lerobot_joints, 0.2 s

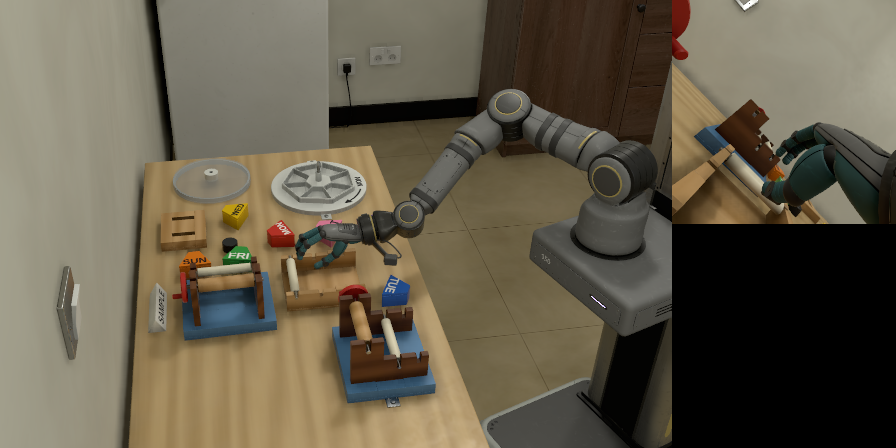R joints 76 79 61 99 -14 -39 -55, 616 -253 860, 63 -22 -74, 70 -25 67, 34, tips 13 16 104, 20 63 105, 5 62 106. Torso joints 524. Base. Camera 1210 994 1887, -38 -73 -56, -89 46 0
{"j1.pos": 76.5, "j2.pos": 78.9, "j3.pos": 61.0, "j4.pos": 98.6, "j5.pos": -13.6, "j6.pos": -38.8, "j7.pos": -55.2, "grip.pos": 42, "thumb_x.pos": 12.7, "thumb_y.pos": 16.2, "thumb_z.pos": 104.4, "index_x.pos": 20.1, "index_y.pos": 62.8, "index_z.pos": 105.3, "middle_x.pos": 4.9, "middle_y.pos": 62.4, "middle_z.pos": 105.6, "t1.pos": 523.7, "forward.pos": 0.0, "left.pos": 0.0, "turn_left.pos": 0.0}

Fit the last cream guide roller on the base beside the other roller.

{"j1.pos": 75.9, "j2.pos": 80.6, "j3.pos": 60.5, "j4.pos": 96.4, "j5.pos": -15.4, "j6.pos": -38.2, "j7.pos": -54.5, "grip.pos": 42, "thumb_x.pos": 12.8, "thumb_y.pos": 15.9, "thumb_z.pos": 104.4, "index_x.pos": 20.0, "index_y.pos": 62.8, "index_z.pos": 105.3, "middle_x.pos": 4.9, "middle_y.pos": 62.5, "middle_z.pos": 105.6, "t1.pos": 523.8, "forward.pos": -0.2, "left.pos": 0.2, "turn_left.pos": 0.0}
